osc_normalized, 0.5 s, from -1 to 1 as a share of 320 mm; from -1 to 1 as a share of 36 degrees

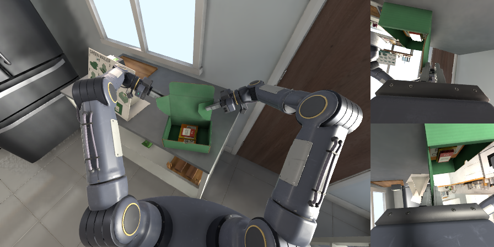R 575 -28 175, -8 87 -49, -100 -6 7, 6. L 600 209 186, -4 -87 -50, 100 0 -7, 12. Base. Head 8 52. Camera 49 11 706, 61 9 -79, 14 -99 0

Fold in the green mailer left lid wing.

[-0.001, 0.000, 0.001, 0.000, 0.000, 0.000, 0.98, -0.165, -0.073, -0.013, 0.000, 0.000, 0.000, 0.77, 0.000, 0.000, 0.000, 0.000, 0.000]
